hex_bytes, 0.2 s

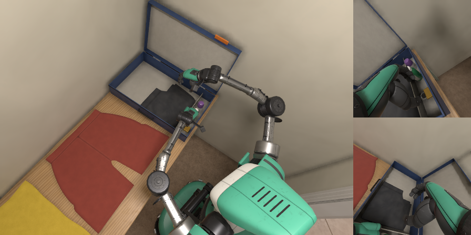R 178 927 638, -1 100 1, -73 -1 68, 53, tips 15 13 125, 23 81 125, 6 81 126, -10 40 66, -21 40 59. L 237 1123 530, 0 100 1, -55 1 -84, 49, tips 15 -15 124, 24 -78 125, 6 -79 126, -10 -40 66, -22 -39 60. Base. Camera 1265, 12 89 43, 99 -14 0

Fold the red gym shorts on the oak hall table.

80080080080080080072D8008008008008008008008008008008008008008008007388F56D280A7EC6C67EC800800800800800800800800800800800800800800800800800800
